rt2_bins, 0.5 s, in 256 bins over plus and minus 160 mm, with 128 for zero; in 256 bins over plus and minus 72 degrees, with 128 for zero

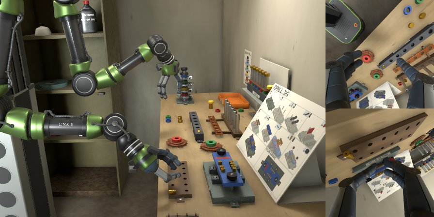R 459 -189 74, 77 32 -56, -8 90 42, 18, tips 0 -18 145, 12 18 146, -12 17 146. L 481 297 201, 0 0 -100, 77 64 0, 78, tips 0 48 146, 12 -47 147, -12 -47 147. Base. Camera 411 -1038 531, 2 96 -29, 100 -3 -4

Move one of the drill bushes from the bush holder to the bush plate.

0 115 103 108 130 99 108 217 128 128 128 128 128 128 128 128 128 128 128 128 128 128 128 96 128 128 128 128 128 128 128 128 128 128 128 128
